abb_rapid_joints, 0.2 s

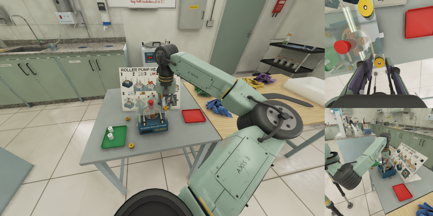R joints 69 106 -70 105 -69 105 -126, 659 -105 957, 0 0 -100, -21 -98 0, 34. Torso joints 572. Base. Camera 240 -15 1311, 75 -13 -65, -18 -98 0
MoveAbsJ [69.1,105.9,-69.8,104.9,-68.7,104.7,-126.3], vmax, fine, tool0;
g_MoveTo 34.2;
Set_torso [571.9];
Set_base [0.0,0.0,0.0];

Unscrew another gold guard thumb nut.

MoveAbsJ [70.8,110.3,-72.9,104.8,-65.5,100.4,-99.0], vmax, fine, tool0;
Set_base [-0.1,-0.1,0.0];
